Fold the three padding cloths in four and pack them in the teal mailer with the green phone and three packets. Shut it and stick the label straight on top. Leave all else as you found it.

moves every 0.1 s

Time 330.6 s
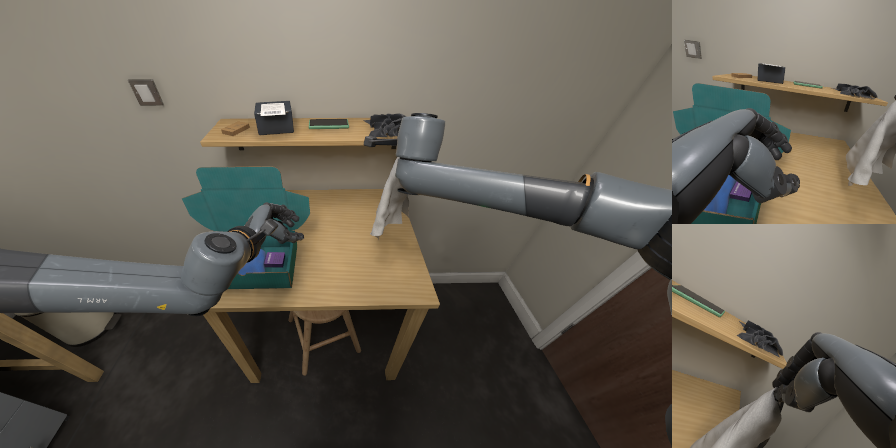C542 R544577400510588546530453583000t514540624i524550625m506552625r487548621e600548295 L477601352562566542542517411031t517477624i526430625m506429625r485429621e384540272 E500542

R499496496492512503500 L515511501503494493500e506526517
R500496496492512503500 L516511501503494493500e509529517
R500496496492512503500 L516512501503494493500e509530516
R500497496492512503500 L515512501503494493500e510534513
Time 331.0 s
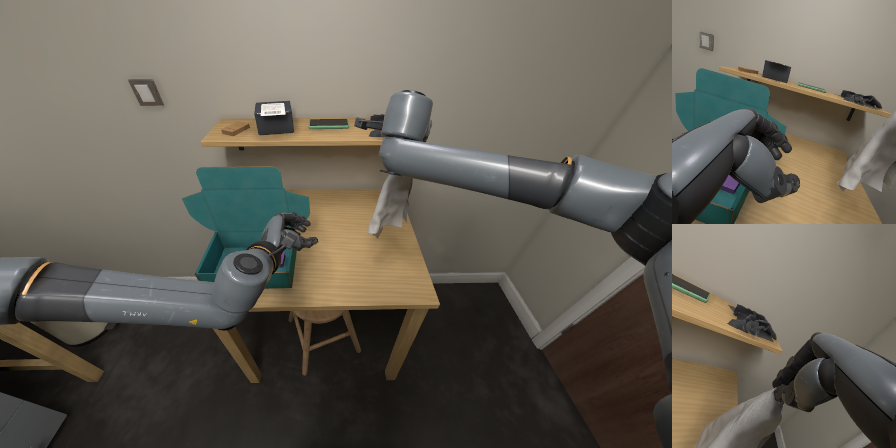C542 R544576398513594532547466581000t515540624i524550625m506552625r487548621e594546299 L484605353564557551552516416031t517477624i526430625m506429625r485429621e387552280 E500542

R500497497492512503500 L515511502503494493500e510540509
R500497497492512503500 L515511501503494493500e512544506
R499497497492512503500e483492508 L515512501503494493500e513545503
R500497497493512503500 L515512501503494493500e515544501
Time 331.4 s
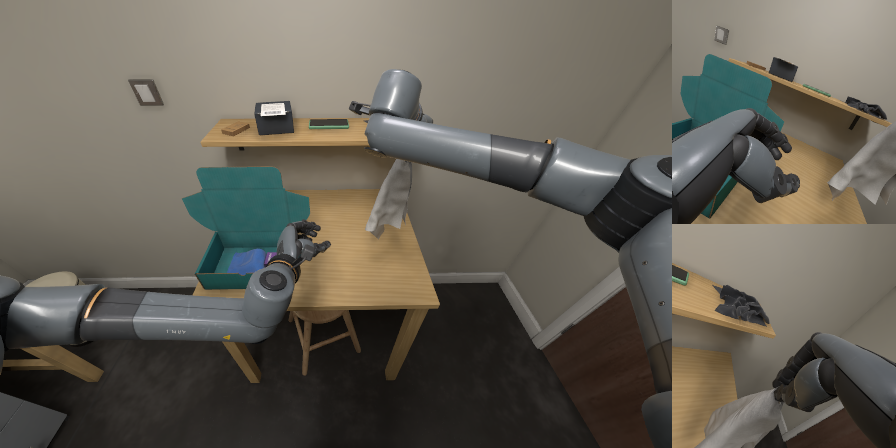C542 R544575396513597519563477575000t515540624i524550625m506552625r487548621e587544302 L491610354565548559561514422031t517477624i526430625m506429625r485429621e392570282 E500542

R500497497493513503500 L516511501504494493500e517543499
R501498497495515504500 L516511501504494493500e519543496
R501498497497516506500 L516512501503494493500e521542493
R501499496498517506500 L515512501503494493500e523541490
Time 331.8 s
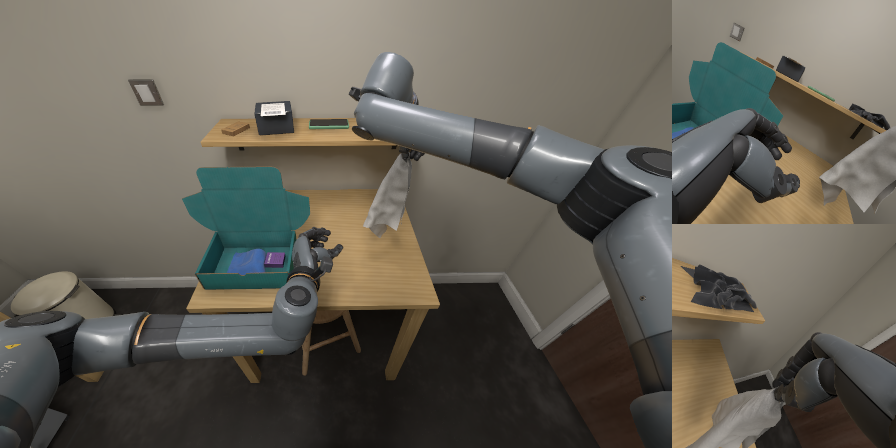C542 R544574394508599510579488560000t515540624i524551625m506552625r487548621e580543305 L498615355564538567569511429031t517477624i526430625m506429625r485429621e400589281 E500542

R500499496498518506500 L516511501503494493500e525541487
R500499497498517506500 L516512501503494492500e527541484
R501498498499516506500 L515512501503494492500e529539481
R501499497499516505500 L516512500503494493500e532538477
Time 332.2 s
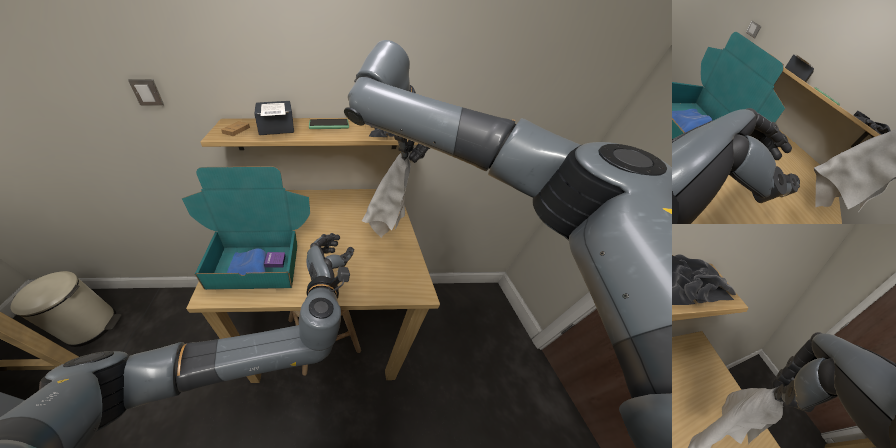C542 R544573393502600506593496538000t515540624i524551625m506552625r487548621e573543307 L504619356561528575576505436031t517477624i526430625m506429625r485429621e412607274 E500542

R501499497498516505500e485495503 L517512500503494493500e536537472
R501499497498516505500m500491495e486491502 L516512501504494493500e541535466
R501499497499515505500e487489501 L515511501504494493500e547533459
R501500497499514505500e488490501 L511509500502496495500e536522467
